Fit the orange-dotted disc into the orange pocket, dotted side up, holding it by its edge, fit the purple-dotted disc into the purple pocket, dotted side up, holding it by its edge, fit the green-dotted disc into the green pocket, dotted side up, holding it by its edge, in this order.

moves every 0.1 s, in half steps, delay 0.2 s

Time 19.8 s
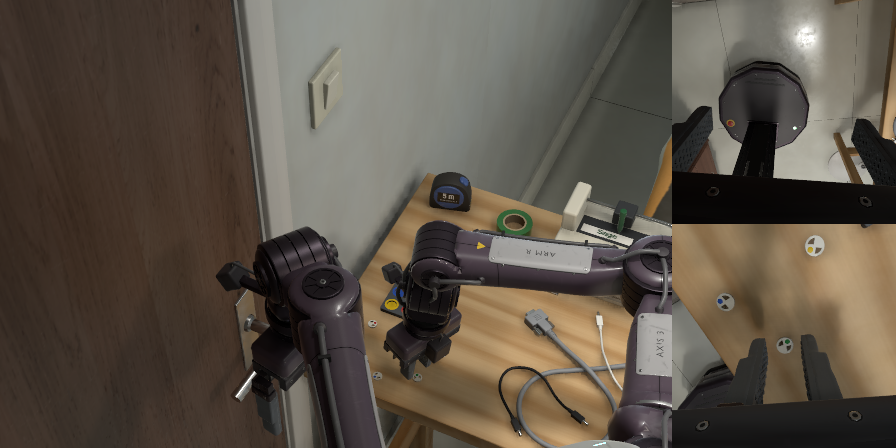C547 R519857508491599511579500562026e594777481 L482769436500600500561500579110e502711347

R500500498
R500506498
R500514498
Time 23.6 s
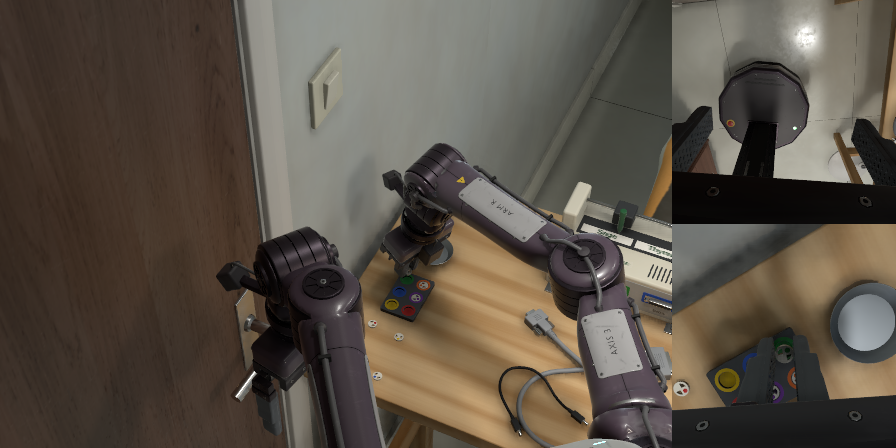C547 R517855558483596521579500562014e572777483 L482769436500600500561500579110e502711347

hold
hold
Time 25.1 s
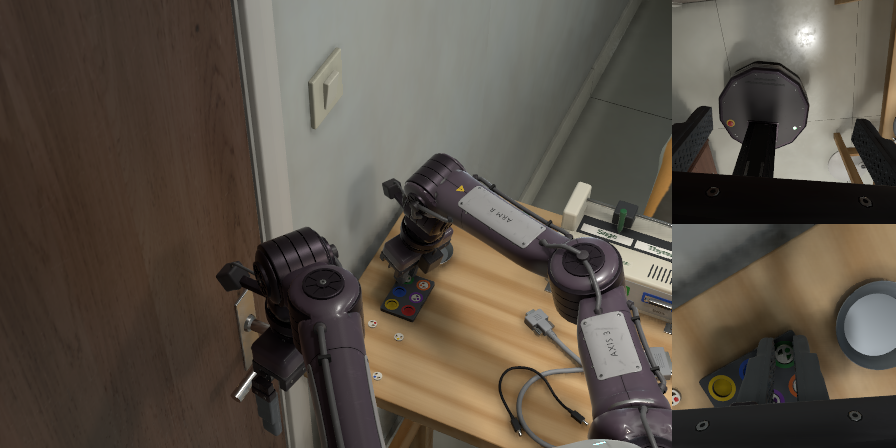C547 R517860557483596522579500562014e572779483 L482769436500600500561500579110e502711347

hold
hold
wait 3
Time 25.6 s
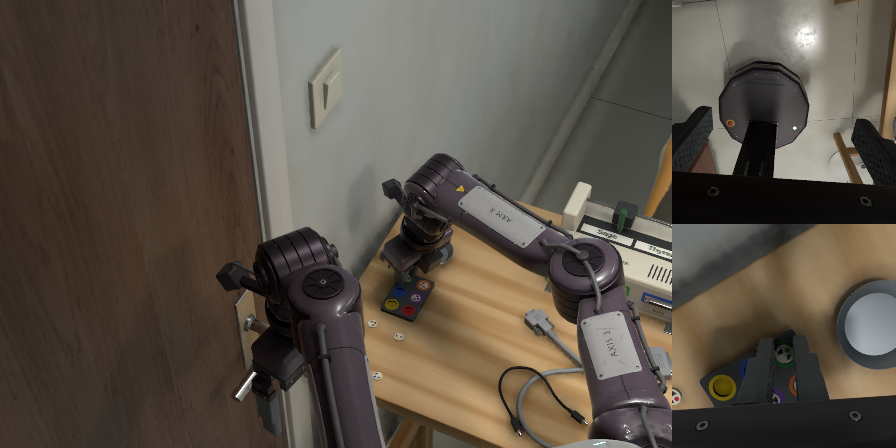C547 R517860557483596522579500562018e572779483 L482769436500600500561500579110e502711347

hold
R501488496
R501474496500500500540
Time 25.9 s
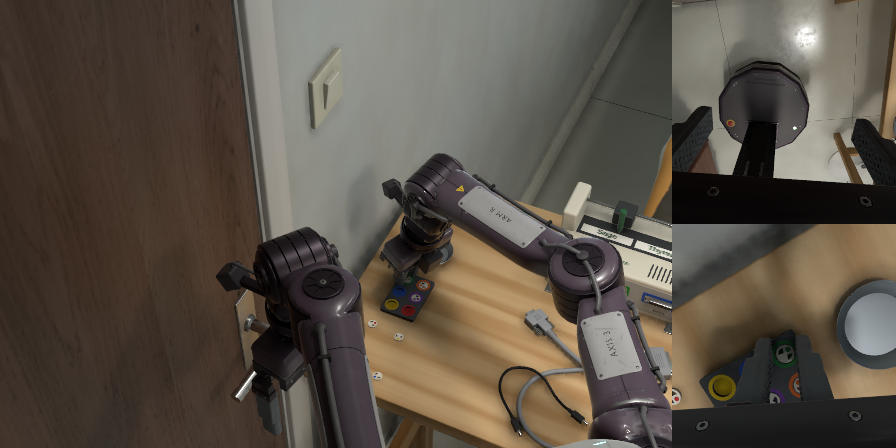C547 R517860557483596521579500562018e572779483 L482769436500600500561500579110e502711347

R503452492502500502540
R507436485502500500540e518472499
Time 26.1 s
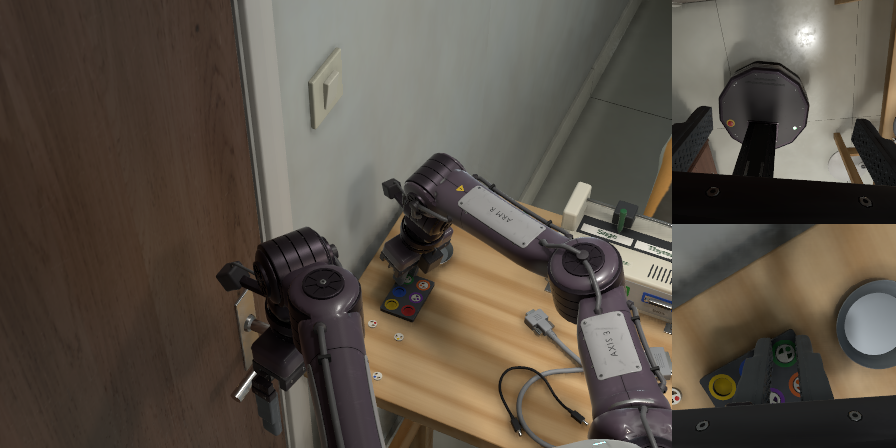C547 R517858557483596521579500562025e572778483 L482769436500600500561500579110e502711347

R513428474500500500540e525466498
R515430462498500500540
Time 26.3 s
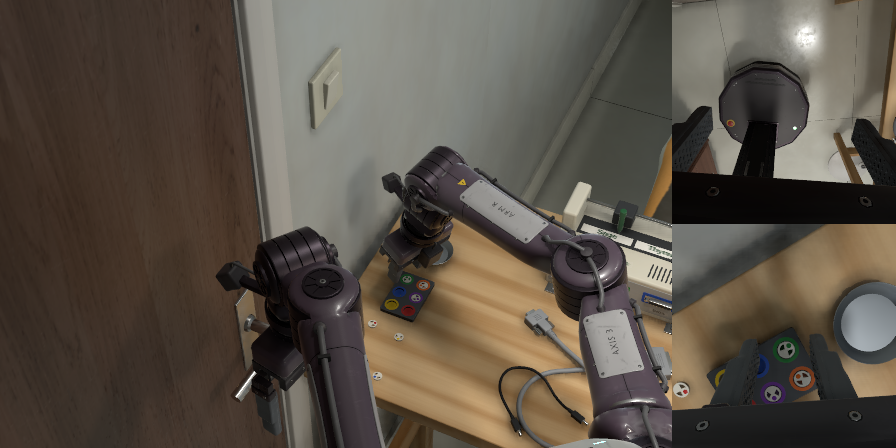C547 R517852557483596522579500562054e575775483 L482769436500600500561500579110e502711347

R515444460500500500535
R512458466
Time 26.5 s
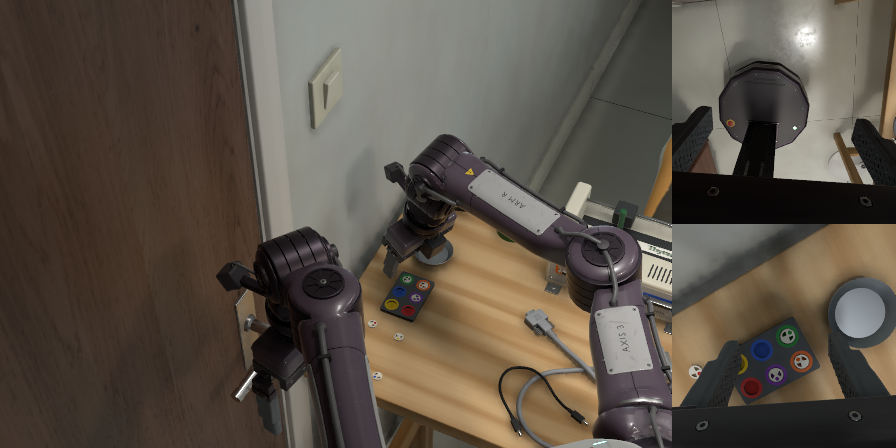C547 R518844553483596522579500562083e580772482 L482769436500600500561500579110e502711347

R510472475e515484496
R505482483e502484498
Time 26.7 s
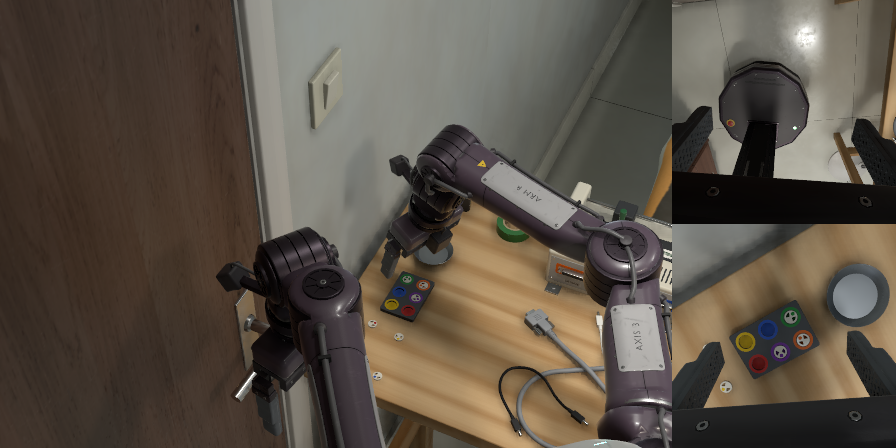C547 R520839549483596522578500562110e585770482 L482769435500600500561500579110e502711347

R504490489
hold
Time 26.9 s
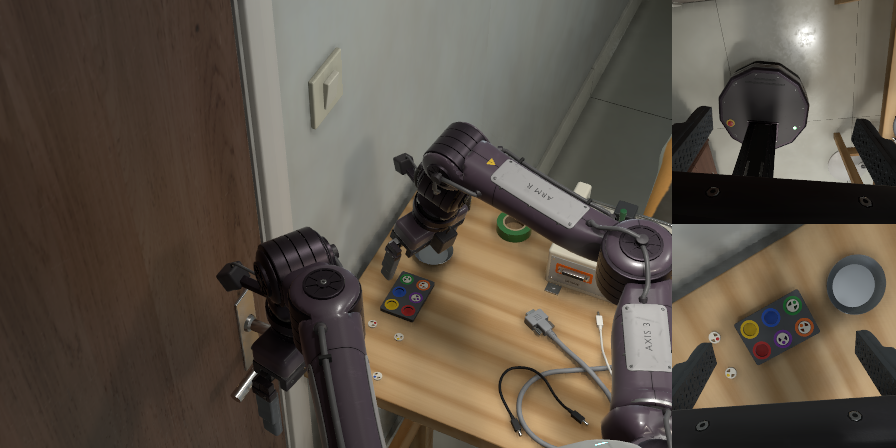C547 R521836547483596522578500562110e587768481 L482769436500600500561500579110e502711347

hold
hold
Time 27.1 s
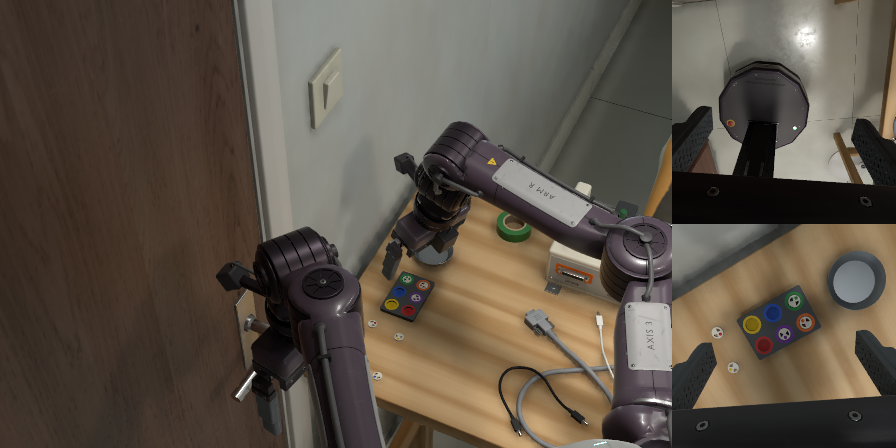C547 R521836547483596522579500562110e587768481 L482769436500600500561500579110e502711347

hold
hold
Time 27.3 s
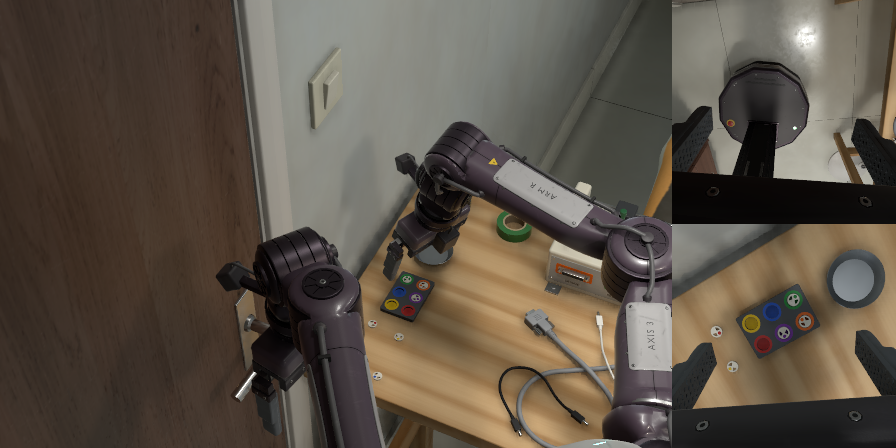C547 R521836547483596522578500562110e587768481 L482769436500600500561500579110e502711347

hold
hold
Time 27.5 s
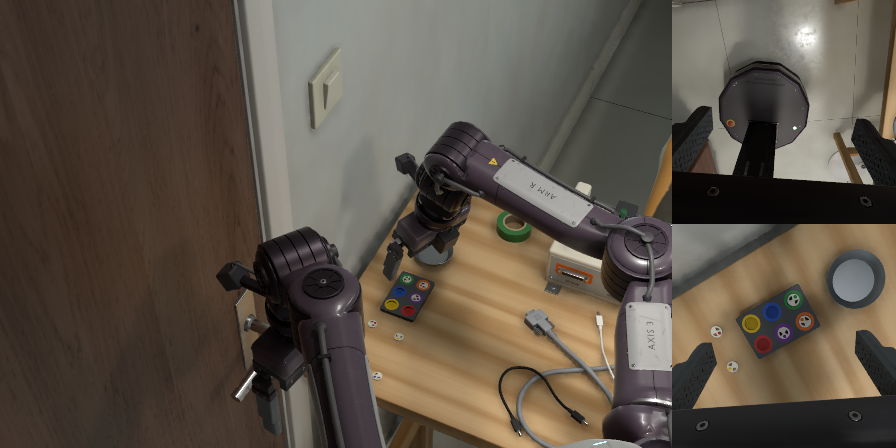C547 R521836547483596522578500562110e587768481 L482769436500600500561500579110e502711347

hold
hold
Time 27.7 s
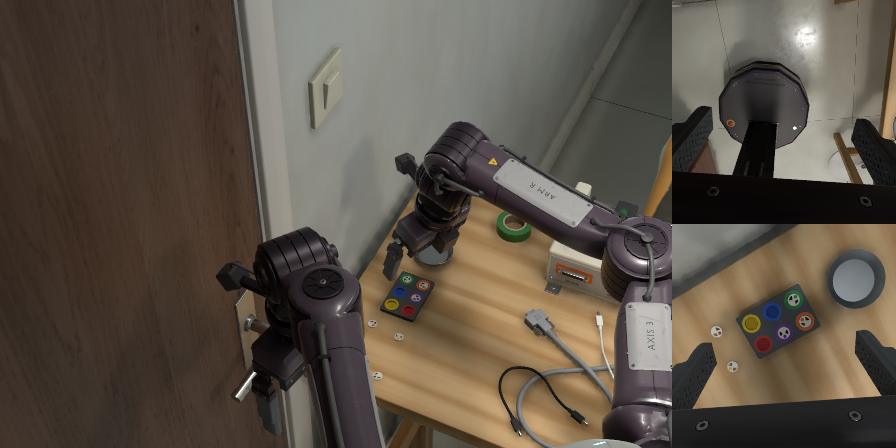C547 R521836547483596522578500562110e587768481 L482769436500600500561500579110e502711347

hold
hold
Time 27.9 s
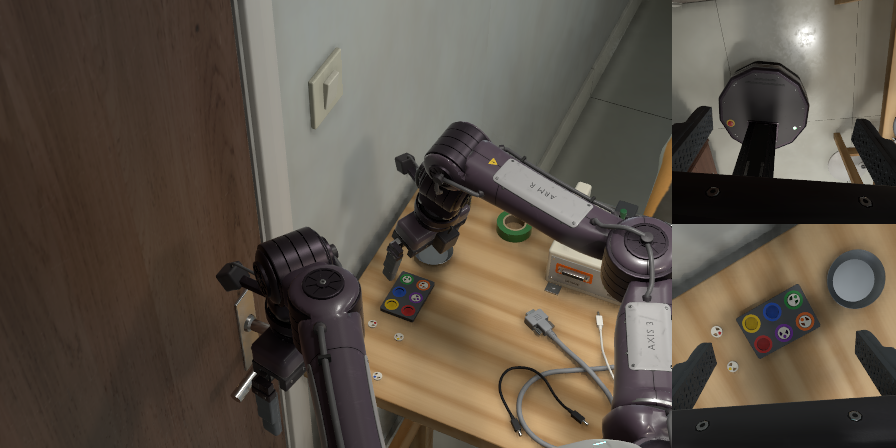C547 R521836547483596522578500562110e587768481 L482769436500600500561500579110e502711347

done
